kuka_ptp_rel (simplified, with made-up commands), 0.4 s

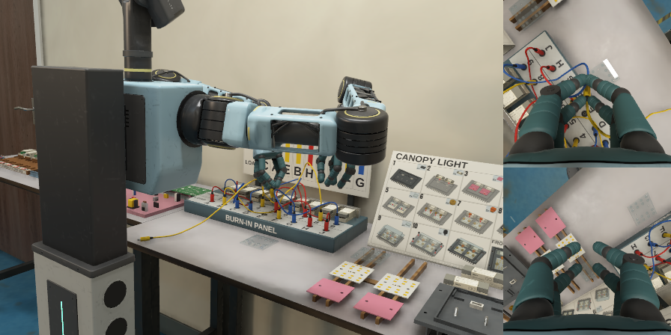R joints 79 83 -67 115 105 -106 -21, 362 -348 234, -17 12 -98, 57 82 0, 16, tips 19 -16 131, 19 16 131, -19 16 131, -19 -16 131. L joints 101 2 -108 72 128 -63 23, 447 -123 168, -20 -36 -91, -82 58 -5, 0, tips 19 3 131, 19 -6 133, -19 -8 132, -19 8 131. Torso joints 701. Base. Camera -656 -821 504, 80 56 -22, 58 -81 3

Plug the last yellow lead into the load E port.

R: PTP_REL {A1 0.01, A2 -0.10, A3 0.00, A4 -0.01, A5 -0.01, A6 -0.03, A7 0.09}
R: GRIP(15.9)
L: PTP_REL {A1 7.68, A2 -8.80, A3 -6.71, A4 -1.67, A5 -8.79, A6 -7.52, A7 2.15}
L: SET_ring({ring_x 0.0, ring_y 0.0, ring_z 0.9})
